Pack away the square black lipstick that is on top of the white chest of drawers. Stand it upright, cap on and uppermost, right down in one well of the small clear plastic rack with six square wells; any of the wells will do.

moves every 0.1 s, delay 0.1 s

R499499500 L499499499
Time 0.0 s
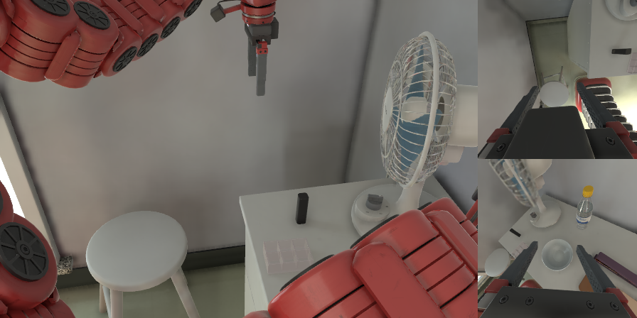C538 R560611340534573559567525430080e494577279 L511622474500600500518500402080e473560443

L501502493501500497500e491507502
L503506482501500494500e474515506
L505510468502500490500e457523510
L505514453502500487500e449526510
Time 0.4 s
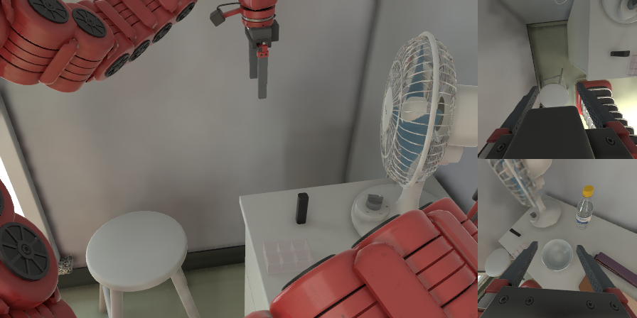C538 R560611340534573559568525431080e494577279 L512624470506600502518501402080e466563444

L505518443502500484500e449526505
Re503501501 L504520438501500484500e454529499
L504519436501500483472e463535491
L507517436501500482500e470543482
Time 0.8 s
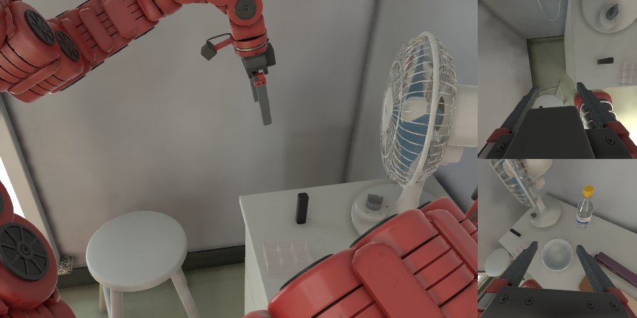C538 R560611340534573559568525431080e494578279 L514630451523597507519502402079e450573444

L509516436501499480500e472542474
L512518436501499479500
L514520437501499479500
L516525441502500481500e482536464
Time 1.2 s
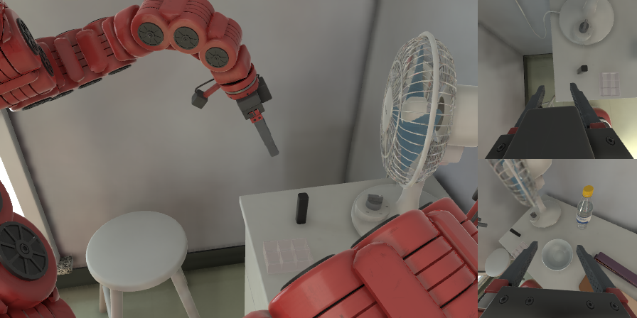C538 R560611340534573559568525430080e494577279 L519637430544589510520501402052e441586435

L518528451502500483500e487537465
L520528466502501487500e495533472
L519524481501501491500e501523482
L512516492e503513491
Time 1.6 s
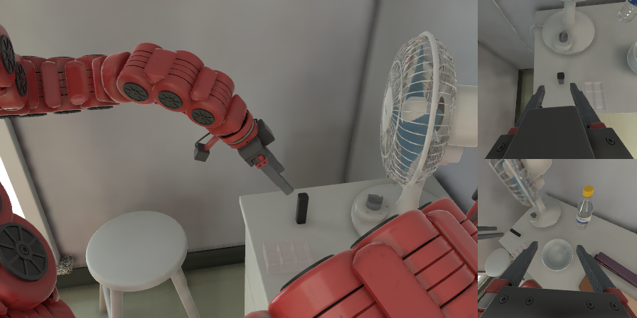C538 R560611340534573559568525431080e494578279 L525647416557581512520500402052e439597425

L506507499e502505497
Le501502499
L500499500500500499500
hold
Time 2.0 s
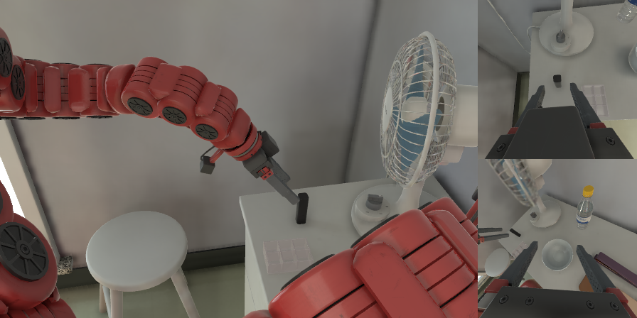C538 R560611340534573559567525430080e494577279 L527649416559580512520500402052e439598424

hold
L507508501
L515517502500500499500
L520525503
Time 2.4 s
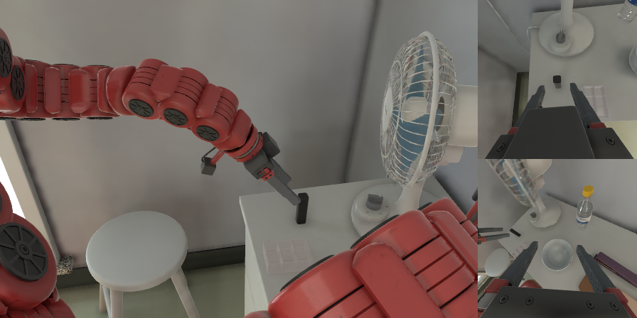C538 R560611339534573559567525430080e494577279 L529651416559580512520500402052e441599423

L519526504
L516521503
L511515503
L505509502
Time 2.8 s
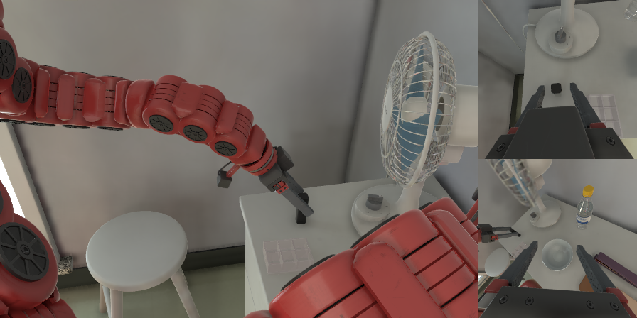C538 R560611340534573559567525430080e494577279 L535659417559580512520500402052e446603421

hold
hold
L499499500500500500462
hold
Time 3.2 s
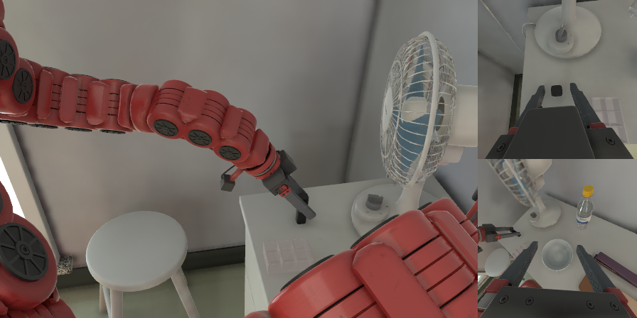C538 R560611340534573559567525430080e494578279 L536660418559580512520500402052e446604420

hold
hold
hold
hold
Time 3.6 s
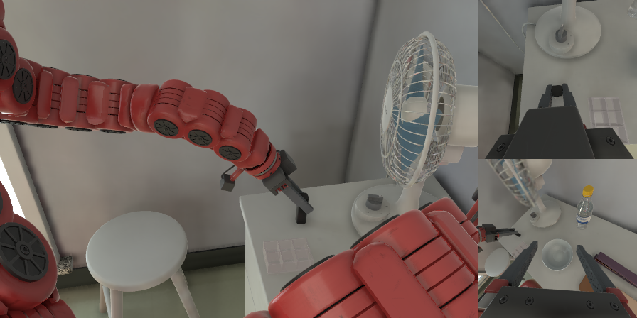C538 R560611340534573559568525430080e494578279 L536660418559580512520500402019e446603420

hold
L499499500500500500493
L499499500500500500504
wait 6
L499498500
hold
hold
hold
L498486499
L497472496
L493461487500501499500e500482505
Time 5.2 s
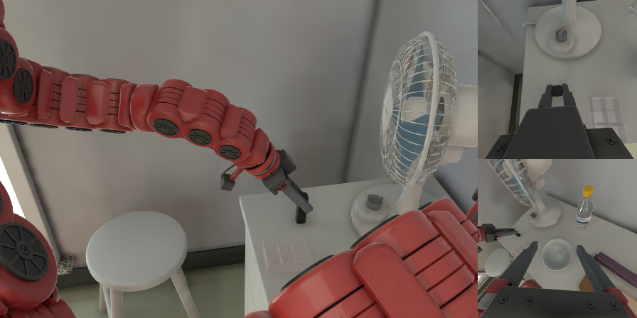C538 R560611340534573559567525430080e494578279 L535658417559580512520500402019e446602421

L488461477500502500500e499483501
L484469464499504500500
L480482456
L480496455499503500500
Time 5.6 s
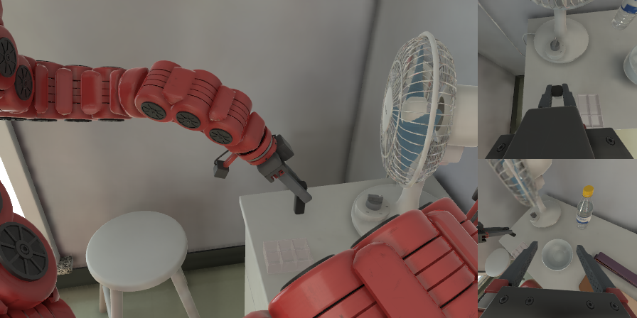C538 R560611340534573559568525430080e494577279 L532646409560579510517500401019e444598420

L481506459500503500500
L487512470
L491514480
L495511490
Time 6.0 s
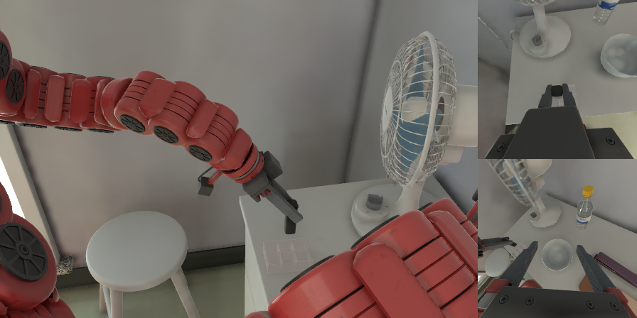C538 R560611339534573559568525430080e494577279 L527648396560579508514500401019e442601414

hold
hold
hold
L499501501500501500500
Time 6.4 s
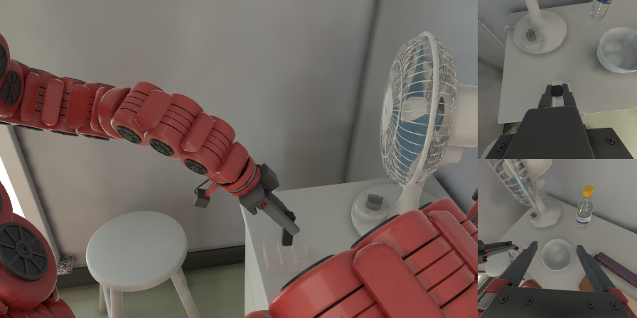C538 R560611340534573559568525430080e494577279 L526651394560579508514499401019e442602414

L500504501
L500507501
L499509501
L499511500
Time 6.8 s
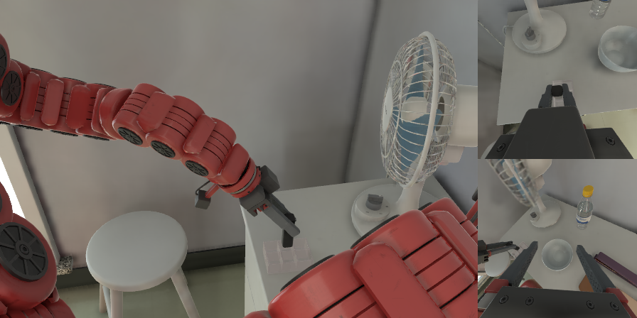C538 R560611340534573559567525430080e494577279 L526653394560579508513499401019e442603414

L498513500
L499513500
L499512499
L500508500
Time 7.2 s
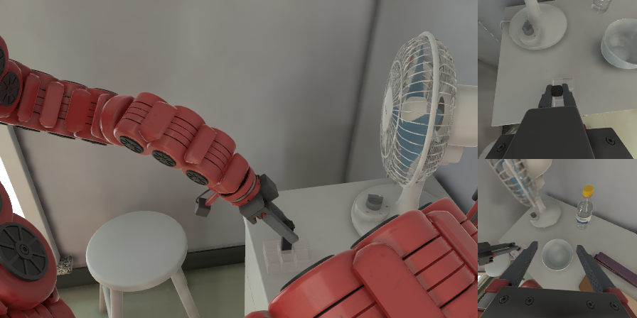C538 R560611340534573559567525430080e494577279 L526658394560579508513499401019e441605413

L499506500
hold
hold
hold
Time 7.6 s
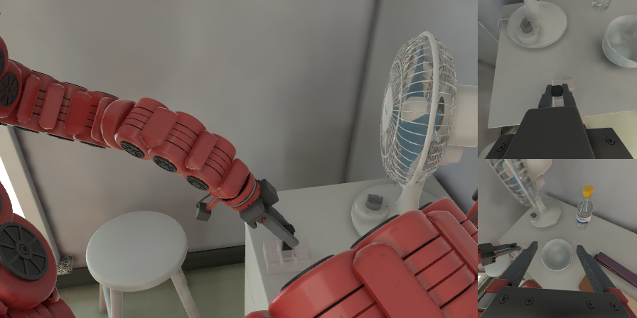C538 R560611339534573559567525430080e494577279 L526659394560579508513499401019e441605413

L499500500500500500533
hold
hold
hold
hold
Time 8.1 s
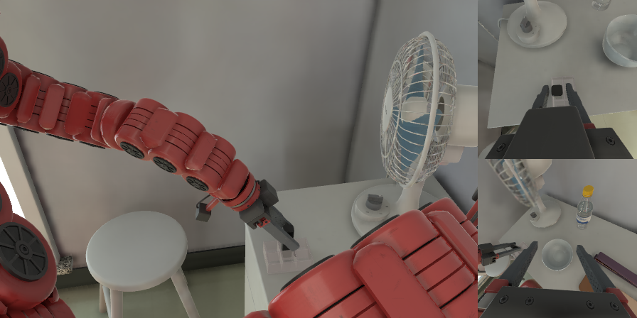C538 R560611340534573559567525430080e494577279 L526659394560579508513499401049e441606413

hold
L498497500
L494488500
L490477500500500500528e497489506
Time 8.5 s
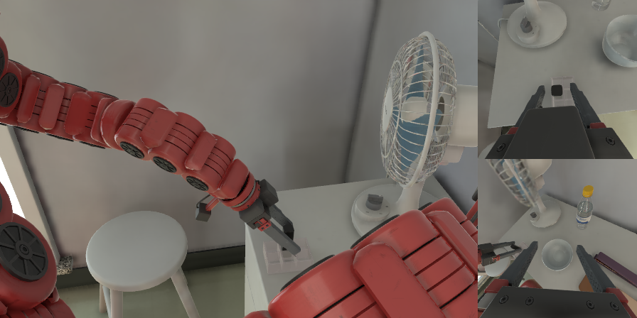C538 R560611340534573559567525430080e494577279 L526658394560579508513499401052e440605413

L487463499e497483507
L488454498
L490454499
L493459499
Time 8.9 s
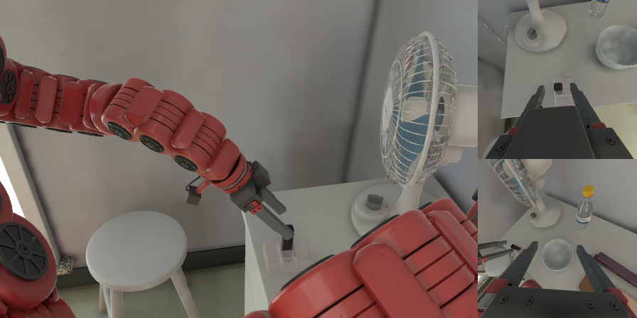C538 R560611340534573559568525431080e494577279 L522645394560579508513499401052e439600415

L496473500
hold
hold
hold
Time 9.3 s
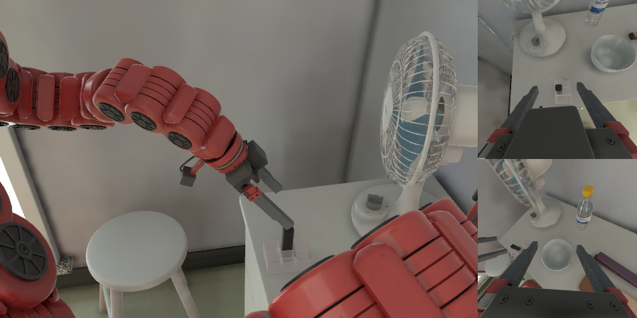C538 R560611340534573559567525430080e494577279 L521639394560579508513499401080e440598415

hold
hold
hold
hold
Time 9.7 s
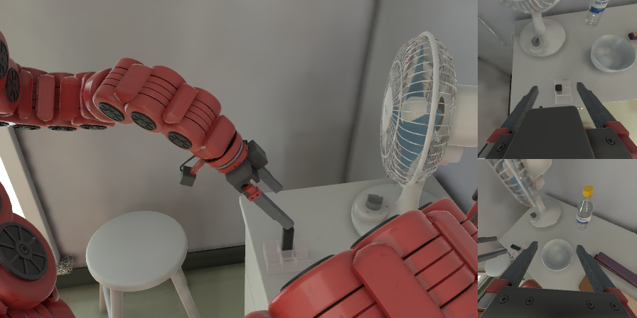C538 R560611340534573559567525430080e494577279 L521639394560579508513499401080e440598415

hold
hold
hold
hold
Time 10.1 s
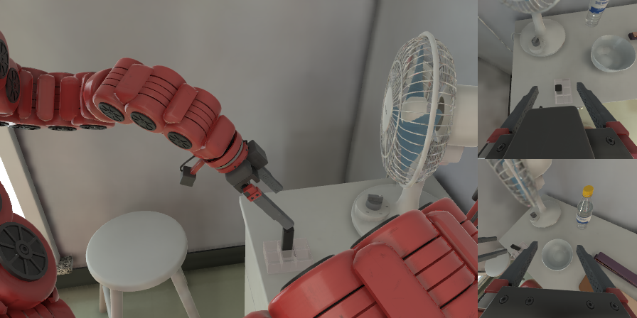C538 R560611340534573559567525430080e494577279 L521639394560579508513499401080e440598415

done
